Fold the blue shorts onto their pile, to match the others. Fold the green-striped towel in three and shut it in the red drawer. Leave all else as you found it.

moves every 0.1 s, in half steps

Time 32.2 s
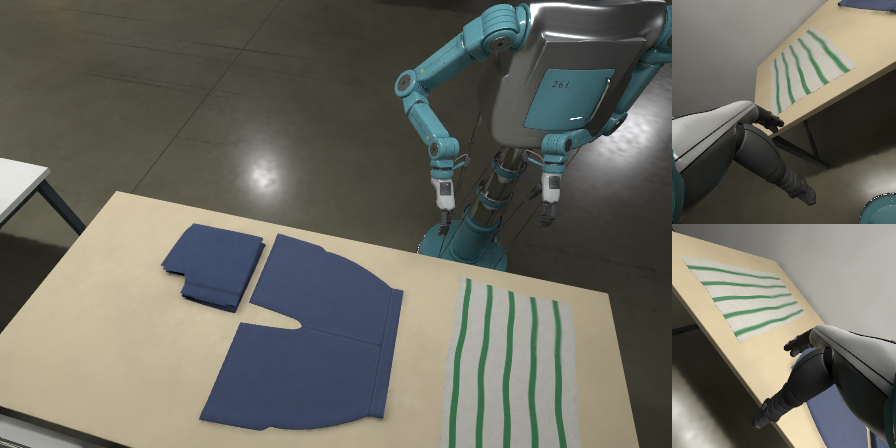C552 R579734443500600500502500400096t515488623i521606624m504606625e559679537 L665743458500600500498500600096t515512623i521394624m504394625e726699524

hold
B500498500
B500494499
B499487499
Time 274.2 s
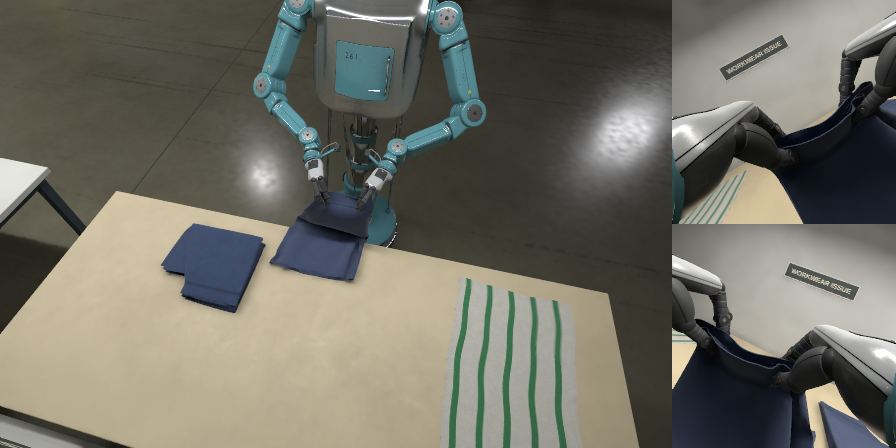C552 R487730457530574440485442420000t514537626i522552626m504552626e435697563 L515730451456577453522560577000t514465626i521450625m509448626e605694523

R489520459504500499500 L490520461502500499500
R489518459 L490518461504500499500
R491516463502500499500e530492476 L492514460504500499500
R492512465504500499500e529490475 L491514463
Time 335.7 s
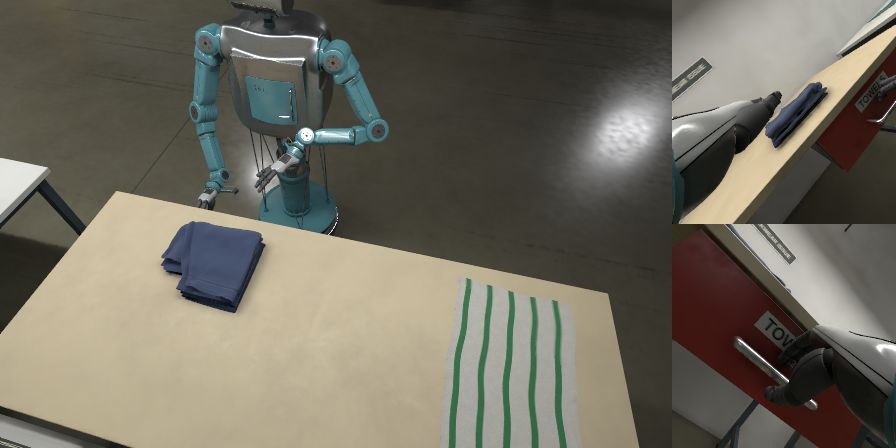C552 R357809497481562424485421440041t515519625i521574625m504575625e354745593 L437762500473587460548549573030t555396574i527356597m504347602e533737555

Rt500506500i500495500m500495500
hold
Rt500505500i500495500m500495500
Rt500505500i500495500m500495500
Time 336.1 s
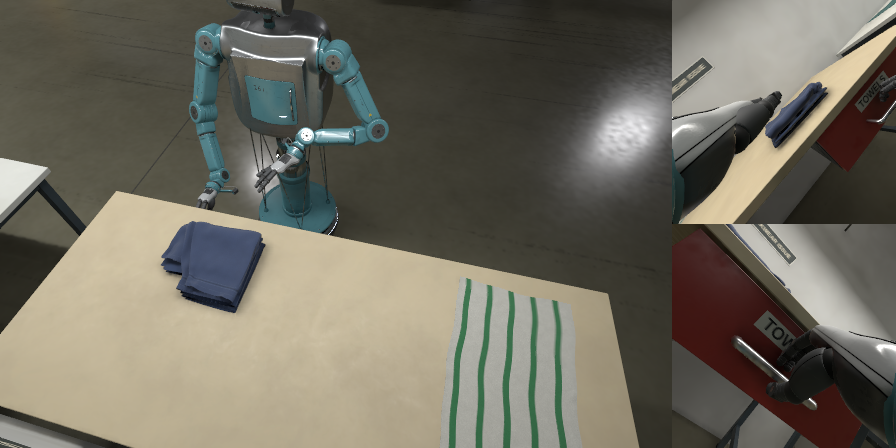C552 R357809497481562424485421440029t515525625i521569625m504569625e354745593 L437762500473587460548549573030t555396574i527356597m504347602e533737555

Rt500505500i500495500m500495500
Rt500505500i500495500m500495500
Rt500505500i500495500m500495500
Rt500499500i500495500m500495500
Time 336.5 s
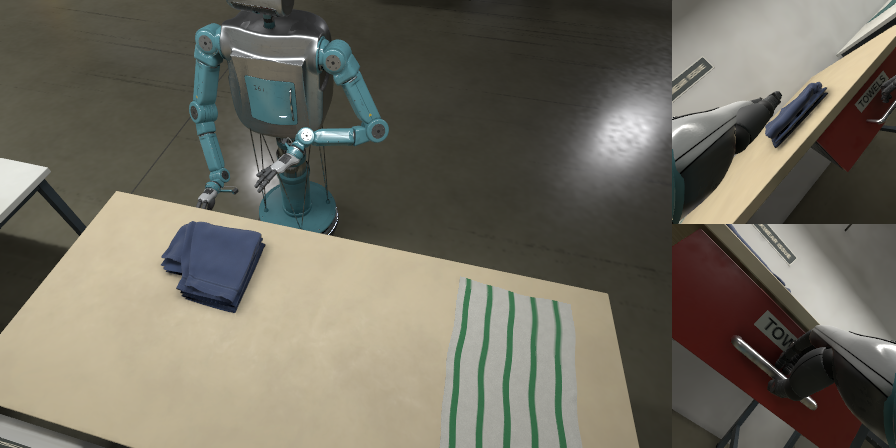C552 R357809497481562424485421440018t516529625i521563625m504563625e354745593 L437762500473587460548549573030t555396574i527356597m504347602e533737555

Ri500495500m500495500
Ri500495500m500495500
Ri500495500m500495500
Ri500494500m500495500
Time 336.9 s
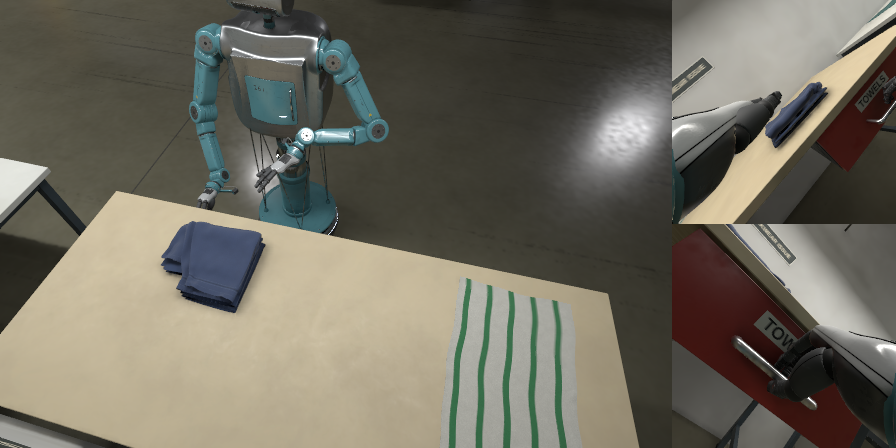C552 R357809497481562424485421440014t515528625i521556626m504557625e354745593 L437762500473587460548549573030t555396574i527356597m504347602e533737555

Ri500494500m500495500
Rt500503500i500496500m500497500
Rt501515496i499492496m500497498
Rt502526491i499486492m500494496
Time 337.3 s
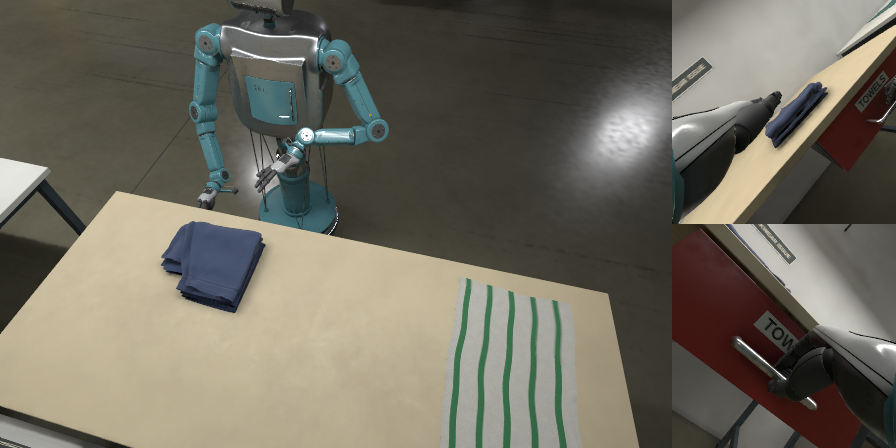C552 R357809497481562424485421440010t515528625i521552626m504553626e354745593 L437762500473587460548549573030t555396574i527356597m504347602e533737555

Rt503533486i498480489m501491494
Rt503531487i498481490
R503498503i497481490m501490495
R504496505
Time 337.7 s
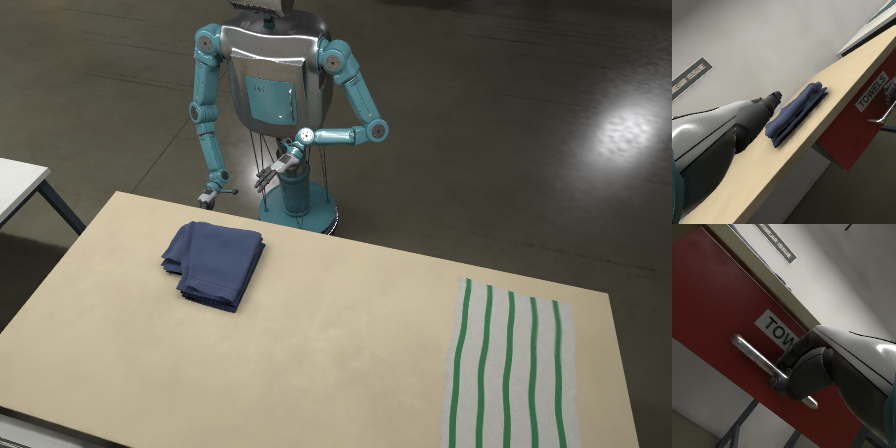C552 R357810497481562424485421440005t516532624i522551625m505553624e354745592 L437762500473587460548549573030t555396574i527356597m504347602e533737555

R505496509
R505496513
R506496517
R507496521
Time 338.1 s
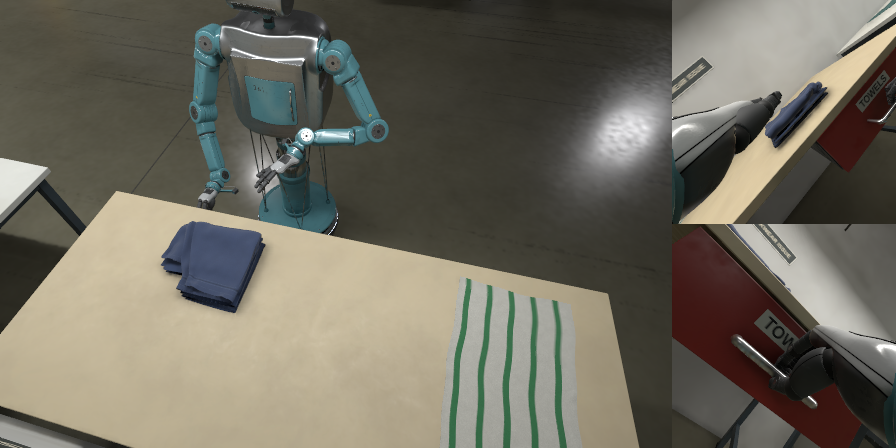C552 R357810497480562424485421440005t516532624i522552625m506553625e354746594 L437762500473587460548549573030t555396574i527356597m504347602e533737555

R508496525
R510496530
R512496534
R510496535
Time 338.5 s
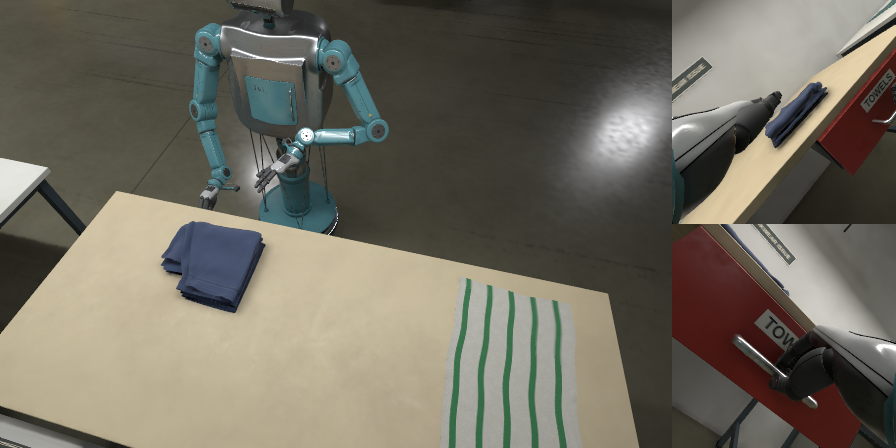C552 R358810501480562424485421440005t516533624i522552625m506553625e353746598 L437762500473587460548549573030t555396574i527356597m504347602e533737555

R510496535
R510496535
R511496538e488496527
R513496542e486496528
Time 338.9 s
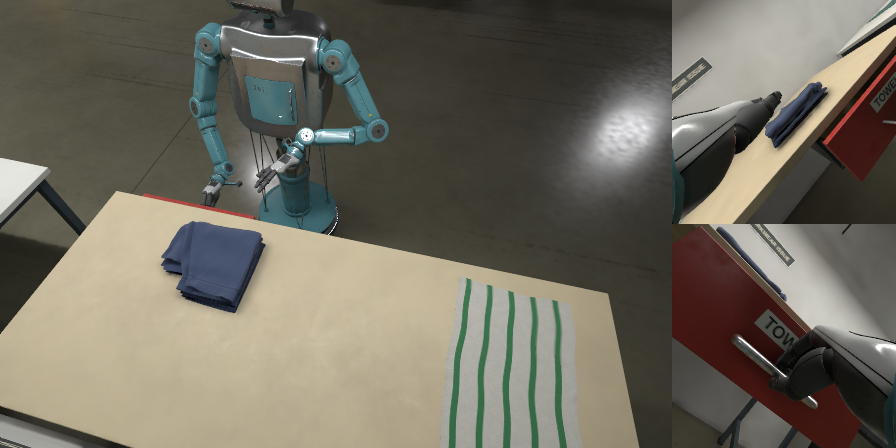C552 R360810509480562424485421440005t516533624i522552625m506553625e352746603 L437762500473587460548549573030t555396574i527356597m504347602e533737555

R513496544
R513496544
R513496544
R513496544
